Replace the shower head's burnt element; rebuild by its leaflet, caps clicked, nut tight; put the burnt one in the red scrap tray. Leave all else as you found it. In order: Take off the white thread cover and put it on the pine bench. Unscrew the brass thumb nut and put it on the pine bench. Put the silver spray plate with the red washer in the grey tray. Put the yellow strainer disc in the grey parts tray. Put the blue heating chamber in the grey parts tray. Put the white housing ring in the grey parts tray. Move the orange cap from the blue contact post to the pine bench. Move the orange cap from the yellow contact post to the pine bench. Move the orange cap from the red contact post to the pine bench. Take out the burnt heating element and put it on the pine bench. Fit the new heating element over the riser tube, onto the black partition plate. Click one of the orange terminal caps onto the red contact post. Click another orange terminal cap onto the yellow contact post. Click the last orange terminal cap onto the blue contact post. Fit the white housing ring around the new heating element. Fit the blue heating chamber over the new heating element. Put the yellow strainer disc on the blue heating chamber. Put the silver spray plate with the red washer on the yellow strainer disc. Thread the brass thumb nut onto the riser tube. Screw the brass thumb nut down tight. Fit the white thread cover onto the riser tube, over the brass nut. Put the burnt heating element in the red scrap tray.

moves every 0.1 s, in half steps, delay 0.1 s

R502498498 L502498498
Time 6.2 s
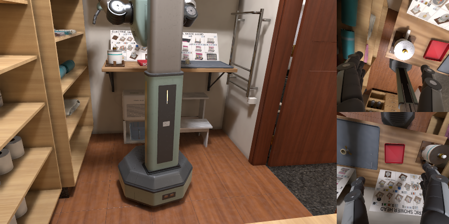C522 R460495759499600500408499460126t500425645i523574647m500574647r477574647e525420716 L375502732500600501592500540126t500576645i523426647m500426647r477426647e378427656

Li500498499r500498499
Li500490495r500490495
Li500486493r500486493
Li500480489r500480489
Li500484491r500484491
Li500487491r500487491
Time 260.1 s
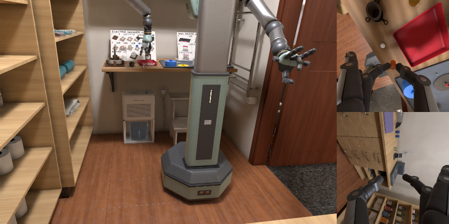C522 R628541471488530405510406469043t500469645i523602629m500530647r477602629e660503610 L458556731500600501530499595009t500515644i523413641m500488646r477419644e425453678

L389446499498456502500e486472450
L385452498498458502500
L382458496500458502500
L380462496500456502500
L379470498500456500500
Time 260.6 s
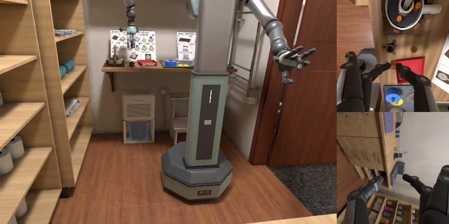C522 R628541471488530405510406469043t500469645i523602629m500530647r477602629e660502610 L426543730500600501489499599009t500515644i523413641m500488646r477419644e420447663

L375478497500456500500
L379496498500458502500
L382516496498456502500
L404548497498460502500
L440584499500468504500e512528548
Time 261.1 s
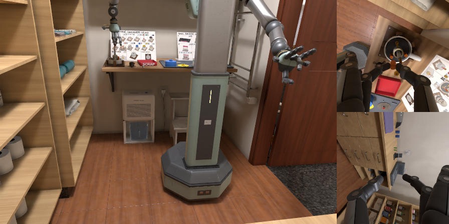C522 R628541471488530405510406469043t500469645i523602629m500530647r477602629e660502610 L391544729501600500446501584009t500515644i523413641m500488646r477419644e422449668

L474592499500478504500e511532540
L494572499
L502546498
hold
L502502500
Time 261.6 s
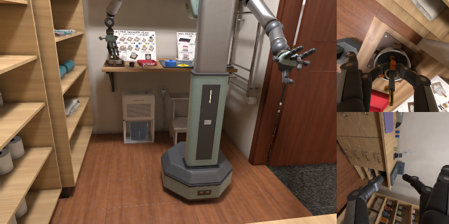C522 R628541471488530405510406469043t500469645i523602629m500530647r477602629e660502610 L387561729500600500438500579009t500515644i523413641m500488646r477419644e424455675

hold
hold
hold
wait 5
L504504500
L504512498500498498500
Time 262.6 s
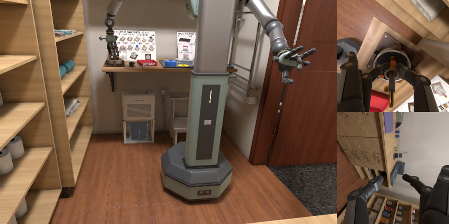C522 R628541471488530405510406469043t500469645i523602629m500530647r477602629e660502610 L387561729500600500438500579009t500515644i523413641m500488646r477419644e424455675

L504516498
L502516500
L502508502
hold
hold
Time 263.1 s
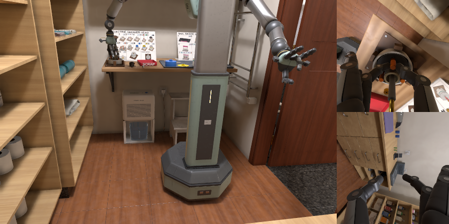C522 R628541471488530405510406469043t500469645i523602629m500530647r477602629e660502610 L387565729501600500438500578009t500515644i523413641m500488646r477419644e425457676

L502506498t500491496m500513494
L502512498t500492497m500512495
L502508500t500497499i500499500m500504499
Lt500501500m500499500
hold
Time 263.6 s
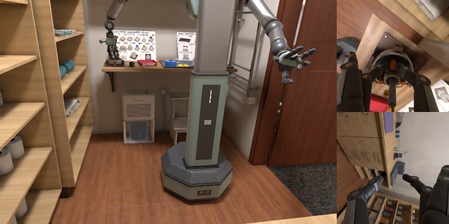C522 R628541471488530405510406469043t500469645i523602629m500530647r477602629e660502610 L387566729501600500438500578009t500514644i523413641m500488646r477419644e425458676

Lt500501500m500499500
Lt500501500m500499500
Lt500503500m500497500
Lt500504500
Lt500503500i500499500r500499499
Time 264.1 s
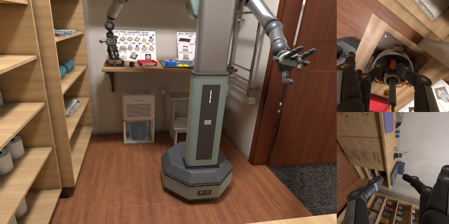C522 R628541471488530405510406469043t500469645i523602629m500530647r477602629e660502610 L387566729501600500438500578014t500517644i523413641m500485646r477419644e425458676

Li500492495m500498500r500489493
L502496500i500490493r500487492
L502492500i500491493r500487491
L502486500t500499500i500489491m500501500r500486489
L500480500t500496500m500504500r500490492
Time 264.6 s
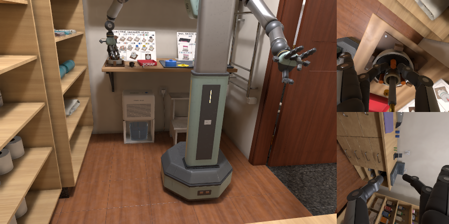C522 R628541471488530405510406469043t500469645i523602629m500530647r477602629e660502610 L387566729501600500438500578019t500520644i523405636m500483646r477408637e425458676

L500476498
L502482498t500496500m500504500
L502490500t500496500m500504500
L502498502t500496500m500504500
L502504502t500496500m500504500
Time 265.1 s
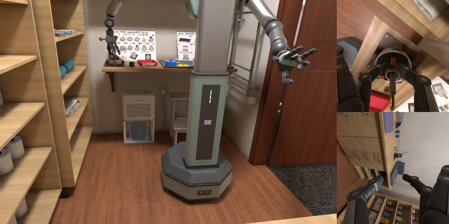C522 R628541471488530405510406469043t500469645i523602629m500530647r477602629e660502610 L387562728500600500438500578011t500515644i523397629m500487646r477397629e424455674

L502512500t500496500m500505500
L502514500t500496500
L502516500t500496500m500505500
L502516498t500499500m500503499
L502516498t500496498i500502502m500508497r500503503
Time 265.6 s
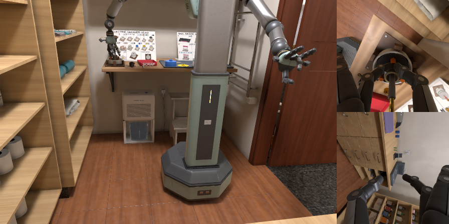C522 R629541471488530405510406469043t500469645i523602629m500530647r477602629e660502610 L387564729500600500438500578001t500511645i523397629m500492646r477397629e425457676

Li500504503r500505505
L500514500i500505504
hold
L500514500i500505504
L500516500i500505504r500502501
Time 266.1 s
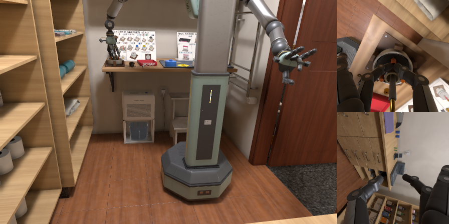C522 R629542471488530405510406469043t500469645i523602629m500530647r477602629e660502610 L387564728500600500438500578001t500511644i523402633m500492646r477402633e425457676

L500518500
Li500503502r500502502
L500518500r500504503
hold
Lr500501501
L500516500r500501500
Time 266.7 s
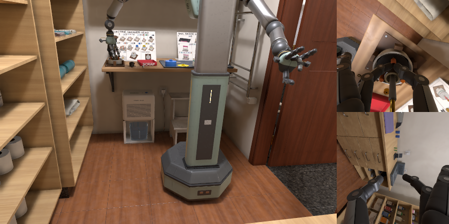C522 R629542471488530405510406469043t500469645i523602629m500530647r477602629e660502610 L387565728500600501437500578001t500511644i523408637m500492645r477407637e425457676

L500506500
L500494500t500497499m500507498r500499499
L500490500t500499500i500497498m500503499r500495497
L502490500t500506501i500493495m500495500r500492494
L502492502t500510502i500490492m500489501r500492494
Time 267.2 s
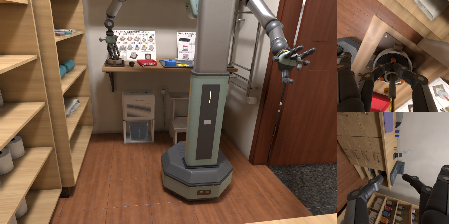C522 R628541471488530405510406469043t500469645i523602629m500530647r477602629e660502610 L387564728501600500438501578000t500510643i523406636m500493646r477404635e424456675

Lt500510501
hold
L502504500
L502512502
L500518502t500498500m500503500
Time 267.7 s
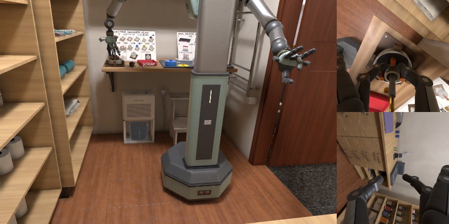C522 R628541471488530405510406469043t500469645i523602629m500530647r477602629e660502610 L387564729501600500438500578020t500520645i523397629m500482647r477398630e424456675

L500516500t500495500m500506500
L502512500
L504506500t500495500m500506499
Lt500495500m500501499
Lt500501500m500502499
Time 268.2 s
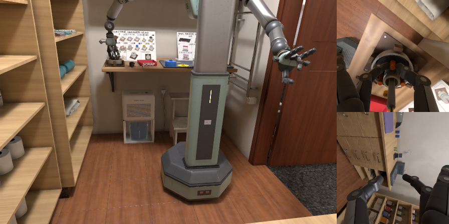C522 R628541471488530405510406469043t500469645i523602629m500530647r477602629e660502610 L387567729501600500438500578011t500515645i523397629m500487647r477398630e425459677

Lt500495498i500502502m500510496r500501501
L502496500t500490495i500506505m500519492r500504504
L502492500t500486494m500524489r500506505
Lt500486494i500506505r500507505
Li500506505r500506505
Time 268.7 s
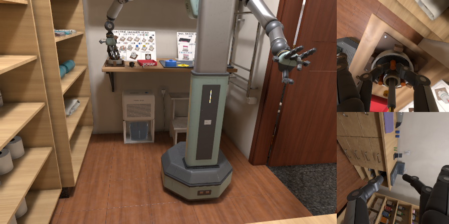C522 R628541471488530405510406469043t500469645i523602629m500530647r477602629e660502610 L387567729501600500438501578008t500514644i523402633m500489646r477402633e425458677

Li500506505m500522489r500507505
Li500507505r500507504
Lt500490495i500504503m500517492r500504503
L502496500t500497499i500499499m500506498r500498498
L502498500t500501500i500495497m500499500r500494496
Lr500496497
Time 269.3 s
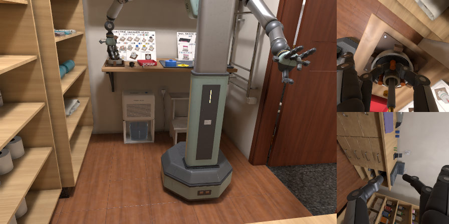C522 R628541471488530405510406469043t500469645i523602629m500530647r477602629e660502610 L387567729501600500438500578008t500514644i523409639m500488647r477409639e425458677

L502496500t500501500
L502488500t500501500m500500499
L502482500t500503500m500498500
L502476500t500505499m500496499
L502476500t500503500
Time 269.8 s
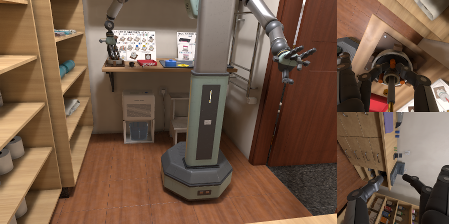C522 R628541471488530405510406469043t500469645i523602629m500530647r477602629e660502610 L387565729501600500438500578013t500516645i523405636m500485647r477406636e425457676

L502486498i500497497r500496497
L502496500i500495496r500494495
Li500494495r500494495
Li500495496r500495496
L502492500t500503500i500497497m500498500
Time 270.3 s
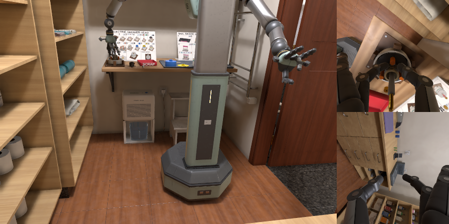C522 R628541471488530405510406469043t500469645i523602629m500530647r477602629e660502610 L387562729501600500438500578020t500519645i523401632m500482646r477401632e424456675

L502466500t500506500i500498498m500494500r500498498
L504436500t500509500m500491500
L512410501500496500500t500511500m500489500
L528398505500492500500t500512500m500488500
L563416512500488500500t500513500m500488500r500497498
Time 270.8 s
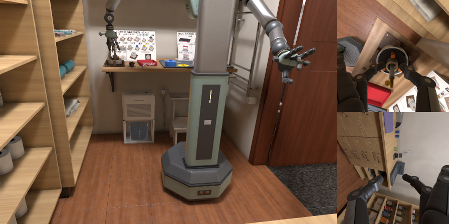C522 R628541471488530405510406469043t500469645i523602629m500530647r477602629e660502610 L388550729500600500437500577035t500527645i523398629m500474646r477401632e422450670

L597442518500484500500t500513500m500488500
L616464520498482500500t500513500m500488500r500496496e496484481
L620480522498480500500t500513500m500488500r500498498
L622490525498480500500t500513500m500488500
L622496521498482498500t500513500m500488500
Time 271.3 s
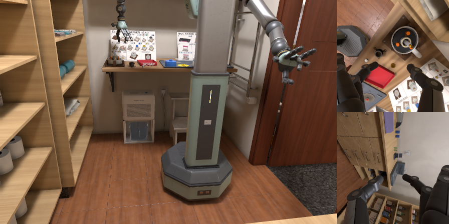C522 R629541471488530405510406469043t500469645i523602629m500530647r477602629e660503610 L416535734499600501424499566073t500545645i523398629m500455647r477398629e421445665

L622498521500482498500t500513500m500488500
L622500523500482498500t500513500m500488500e509490539
Re498496500 L620502522500482498500t500514500m500488500e516476554
L622504523498482498500t500514500m500488500e519472563
L620508520498482498500m500488500e524482567
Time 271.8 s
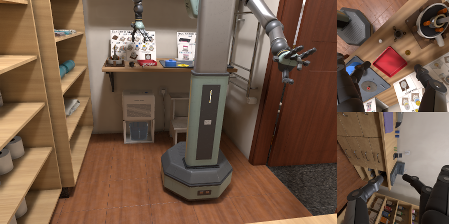C522 R628541471488530405510406469043t500469645i523602629m500530647r477602629e660502610 L445535739499600501415499553105t500562645i523398629m500439647r477397629e423443673

L622508521500480500500t500508500m500491500e530492572
L620510520500480500500t500506500e537496577
L620510520500482498500e550486585
L618510520498482498500
L616512520498482500500
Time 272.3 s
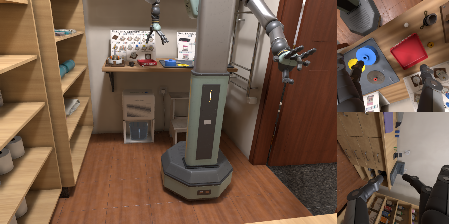C522 R628541471488530405510406469043t500469645i523602629m500530647r477602629e660502610 L479538744500600501407499537126t500575645i523398629m500426647r477397629e433439695

L618516520500482500500
L618516522500480498500e574512575
L616516520500480498500
L617516518500482500500
L617518518500482500500
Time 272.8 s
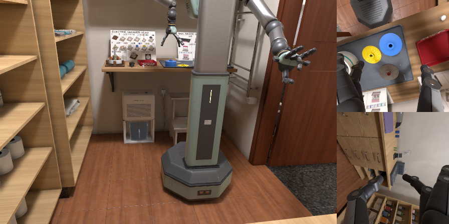C522 R629541471488530405510406469043t500469645i523602629m500530647r477602629e660502610 L511542750500600500402500519126t500576645i523398629m500426647r477397629e453442716

L616518520502482500500e602502556
L616520520502482500500e609500549
L614520520500482500500e608514539
L617524518500482498500e609526531
L614526520502482498500
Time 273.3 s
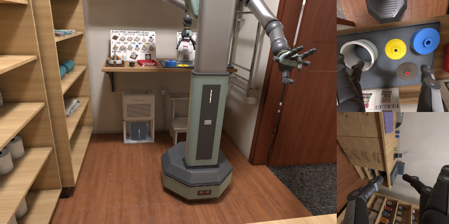C522 R629541471488530405510406469043t500469645i523602629m500530647r477602629e660502610 L544548755499600500400499502126t500575645i523398629m500426647r477397629e483446731

L609528519502484500500
L599530516500484500500
L569534510500488498500
L536534504502494498500
L510522501
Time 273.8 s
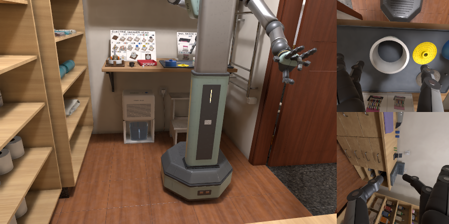C522 R629541471488530405510406469043t500469645i523602629m500530647r477602629e660502610 L572556759499600499401499486126t500575645i523398629m500426647r477397629e511455733

hold
hold
hold
hold
hold
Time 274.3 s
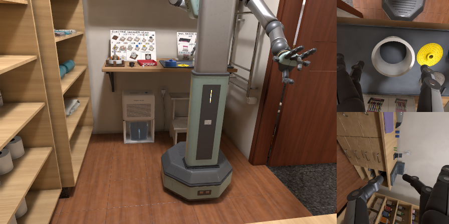C522 R629541471488530405510406469043t500469645i523602629m500530647r477602629e660502610 L573559760500600500401500486126t500575645i523398629m500426647r477397629e513457733

hold
L494500497
hold
hold
hold
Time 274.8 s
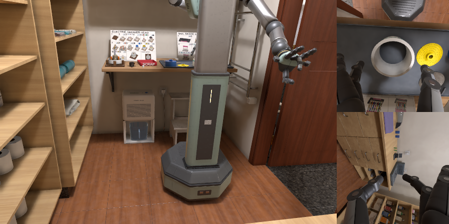C522 R629541471488530405510406469043t500469645i523602629m500530647r477602629e660502610 L573559760500600500401500486126t500575645i523398629m500426647r477397629e512457733

hold
L498514500
L496528498
L494532497
L496530500t500498500m500502500
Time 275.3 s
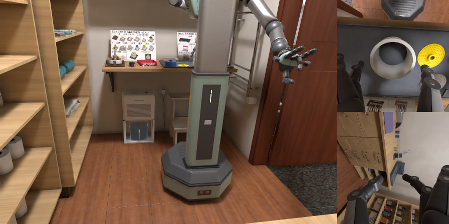C522 R629541471488530405510406469043t500469645i523602629m500530647r477602629e660502610 L573562759500600500401500486126t500575645i523398629m500426647r477397629e513459732

L498530498t500495500m500505500
L498526500
L498516498t500497499m500504499
Lt500497499m500504499
Lt500497500m500505500
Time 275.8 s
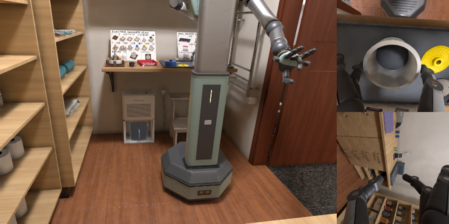C522 R629541471488530405510406469043t500469645i523602629m500530647r477602629e660502610 L572570759499600500401500486122t500570645i523398629m500431647r477397629e514464731

Lt500496500m500500501
Lt500496500m500499501
Lt500500501m500505501
Lt500496502i500503502m500514502r500503503
Lt500491503i500506505m500520503r500506505
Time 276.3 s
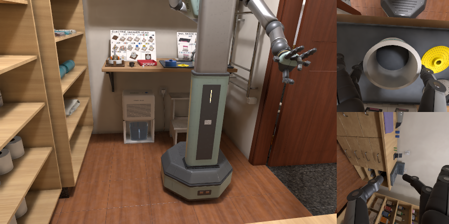C522 R629541471488530405510406469043t500469645i523602629m500530647r477602629e660502610 L572570759500600500401500486118t500567645i523398629m500432647r477397629e514464731

Lt500488503i500506505m500519503
Lt500487502i500506505r500506505
Li500506505r500506505
Li500507505r500507505
L494486499t500490502i500507504m500519502r500507505
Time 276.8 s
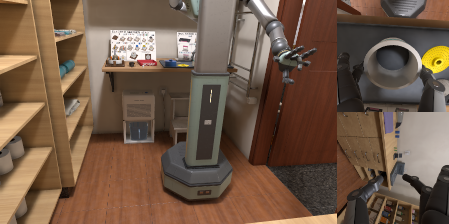C522 R629541471488530405510406469043t500469645i523602629m500530647r477602629e660502610 L572570759499600500401500486114t500567646i523405636m500435647r477404635e514464731

L486466498i500507504e483472508
L461450493i500507504r500505503
L423446487i500507504m500519503
L397446484i500507504
L383448482i500506503r500503502
